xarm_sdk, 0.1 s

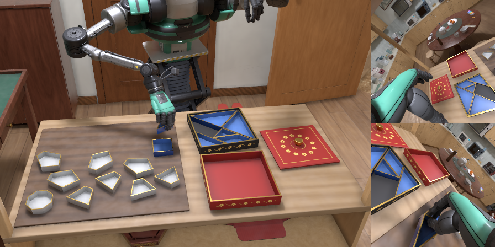R 508 -225 92, 1 -1 -100, 98 18 0, 0, tips 15 40 124, 25 51 126, 6 53 125, -10 42 56, -22 42 51. L 459 86 474, 0 0 -100, -100 0 0, 96, tips 15 12 123, 21 -106 124, 4 -106 125, -13 -107 122, -28 -104 102. Base. Camera 1646 -591 965, -76 29 -59, 36 93 0
right.set_servo_cartesian([508.0, -224.9, 91.9, 179.8, 0.6, 100.3])
right.set_gripper_position(0)
right.move_thumb(14.8, 39.7, 124.2)
right.move_index(24.5, 51.5, 125.8)
right.move_middle(6.1, 53.3, 124.8)
right.move_ring(-10.2, 42.0, 56.3)
right.move_little(-21.8, 41.8, 50.9)
left.set_servo_cartesian([459.3, 86.3, 474.3, -180.0, 0.2, -90.0])
left.set_gripper_position(850)
left.move_thumb(15.1, 12.0, 123.1)
left.move_index(21.1, -105.7, 124.2)
left.move_middle(4.0, -106.2, 125.3)
left.move_ring(-12.5, -106.9, 121.5)
left.move_little(-28.1, -104.4, 102.2)
base.move(0.0, 0.0, 0.0)

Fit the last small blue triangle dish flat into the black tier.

right.set_servo_cartesian([496.9, -171.2, 91.6, 179.8, 0.6, 109.3])
right.move_thumb(17.2, 59.3, 116.1)
right.move_index(21.3, 41.2, 121.7)
right.move_middle(5.4, 45.4, 120.6)
right.move_ring(-10.5, 42.3, 56.0)
right.move_little(-21.4, 41.8, 50.8)
left.set_servo_cartesian([459.4, 86.5, 474.1, -180.0, 0.2, -90.0])
base.move(0.2, 0.1, 0.0)
